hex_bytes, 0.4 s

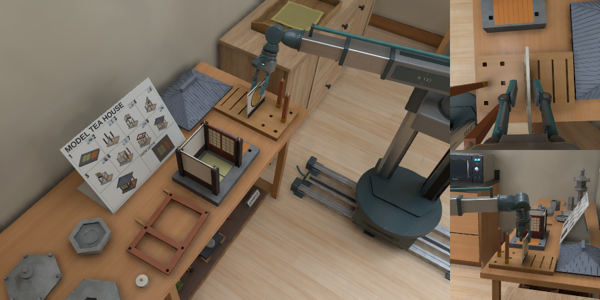R 132 1044 1161, -25 90 -36, -82 0 58, 30. Base. Camera 1182, 0 78 63, 100 0 0

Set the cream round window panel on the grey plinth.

8058007F6800800800FE2800800800
